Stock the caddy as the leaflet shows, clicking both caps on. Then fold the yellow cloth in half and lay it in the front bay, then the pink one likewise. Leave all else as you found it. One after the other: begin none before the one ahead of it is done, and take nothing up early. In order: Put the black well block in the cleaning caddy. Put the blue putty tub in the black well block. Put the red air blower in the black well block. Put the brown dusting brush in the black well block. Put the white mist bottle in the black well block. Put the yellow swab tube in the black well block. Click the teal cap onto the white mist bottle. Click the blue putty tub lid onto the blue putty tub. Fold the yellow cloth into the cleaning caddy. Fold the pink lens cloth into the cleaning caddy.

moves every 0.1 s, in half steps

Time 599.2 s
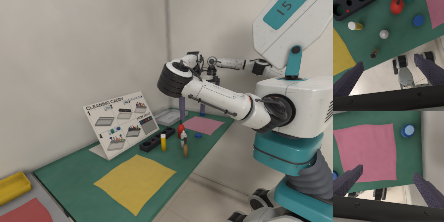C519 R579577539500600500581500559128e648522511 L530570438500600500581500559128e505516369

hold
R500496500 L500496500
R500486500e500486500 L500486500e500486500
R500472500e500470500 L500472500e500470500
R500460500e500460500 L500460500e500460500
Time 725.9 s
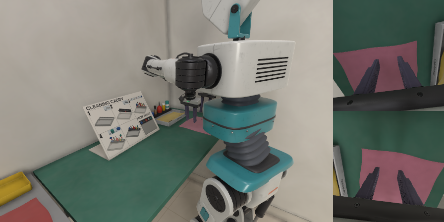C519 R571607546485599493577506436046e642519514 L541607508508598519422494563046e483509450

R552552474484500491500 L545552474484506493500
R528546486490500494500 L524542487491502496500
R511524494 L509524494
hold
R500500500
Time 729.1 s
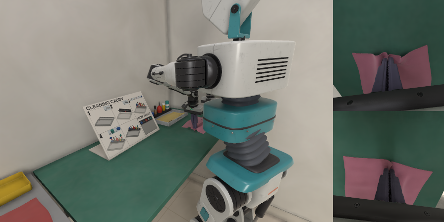C519 R576619543489598487577500436002e642525513 L545619506511598514424499564003e488519452

R502508500
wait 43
R502466498 L501468496498500498500
R501426496 L503428495
R500404498 L502406500
R500408498 L502408498
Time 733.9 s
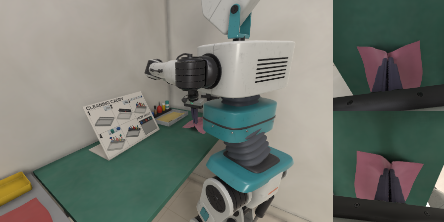C519 R576606542489599487576500436002e646519513 L546606506511598514424500564003e486512451

R500412500 L500410500
R500412500 L500412500
R496414501500500500500e504462499 L496416501e495476495
R489422506502500502500e496464501 L489422506502500502500e494454489
R473438518507500503500 L473440516507498505500
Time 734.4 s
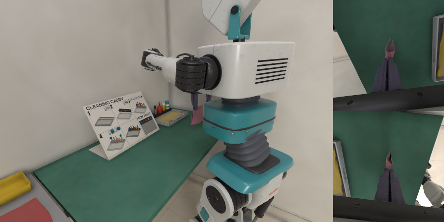C519 R575583543488599488576501435002e648510512 L545583506511598515424499564003e483499448

R455458528511500506500 L457458528512496508500
R437480540517500511500 L441480540516494509500
R423492552521500514500 L427490549521492512500
R416498555523500513500 L421498552521490514500
R414498558523500513500 L419500553523490513500
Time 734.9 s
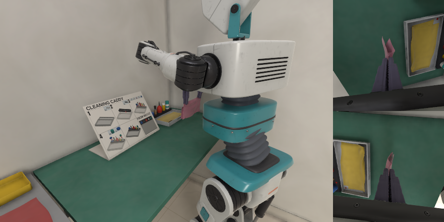C519 R558577554479598504575519437002e638508515 L528576517500595531421482558003e478494444

R414498558524498515500 L418498555523490513500
R416500557526498517500 L422498554524490515500
R416500557526498517500 L421498552524488515500
R414498558526498515500 L419498553523488513500e495498495
R414498558524498515500e446508498 L419498553523488513500
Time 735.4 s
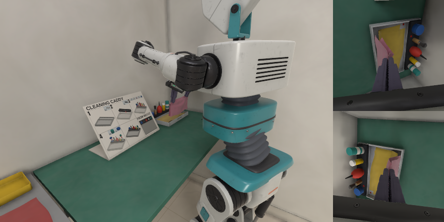C519 R535576570466591524573542445002e623511516 L506576532484585550419460543003e475493442

R422500554524496515500 L427496549521488514500
R452498535517498511500 L455498530
R484500512 L486500509505498503500
hold
hold
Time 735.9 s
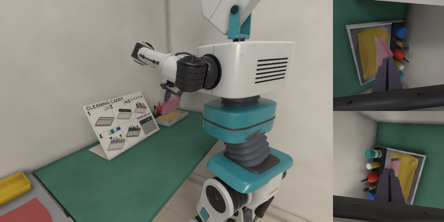C519 R524576577459585533570552451002e616512516 L496576539476579557420451535003e474495442

hold
hold
L500500500
hold
hold
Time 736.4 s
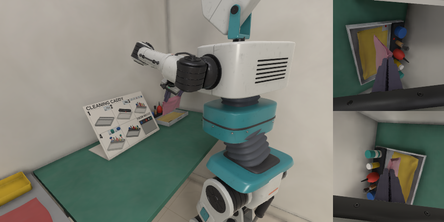C519 R524576577459585533570553451002e616512516 L496576539476579557420451534003e474495442

hold
hold
R470506521506500509500 L470506521506496509500
R440512544514498519500 L440512544512492518500
R427518551517498523500 L430518552515490521500
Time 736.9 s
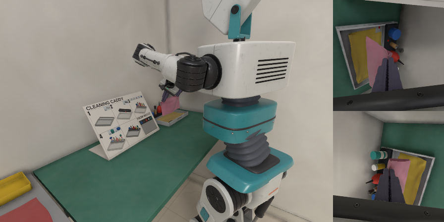C519 R518577581453580537566559455002e612516515 L490577543470575559422445530003e476497444

R431518550517500523500 L433518550517490521500
R449526536514500519500 L452524535514492517500
R472536521511500514500 L472536521511494514500
R493546508508500510500 L493546506506496509500
R509552496 L509550494503498503500
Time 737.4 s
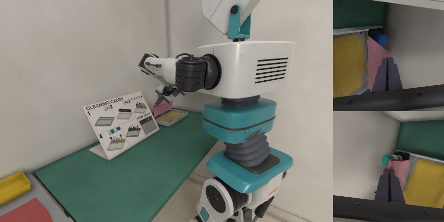C519 R507586589442568545557573462002e603526512 L479586551456563564429432518003e481508448

R521554485498500498500 L523550485500500498500e510520506
R528550477494500493500 L532552477496504493500
R533548474494500489500 L536550476494506489500
R537550473491500488500 L535548474492506490500
R537544473491502488500 L535542474492506490500
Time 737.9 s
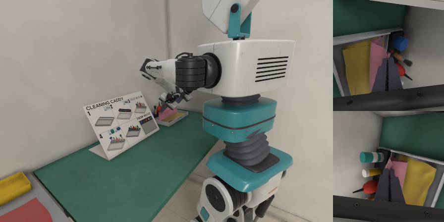C519 R515600584447573542561568459002e609529513 L487599546462568562426437523003e481513449

R539540473492502490500 L537540473492504490500
R537536473492500492500 L537536473494504491500
R537536473494500491500 L539536473494504493500
R537534473494500491500 L537534473494504493500
R535530474494500493500 L535530474494504493500
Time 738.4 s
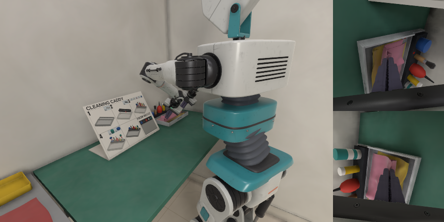C519 R525610576454580537566559454002e616530514 L497610538470575559422445530003e481517448

R521520483 L521520483e505502503
R507508494498500498500
hold
hold
hold
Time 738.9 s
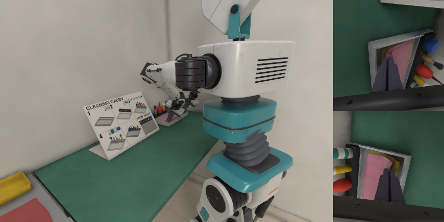C519 R528612574455582536567557453002e618531514 L500612536472576559422446531003e481517449

R500500500500500500512 L500500500500500500511
hold
hold
hold
R503494497 L502494498500500500503
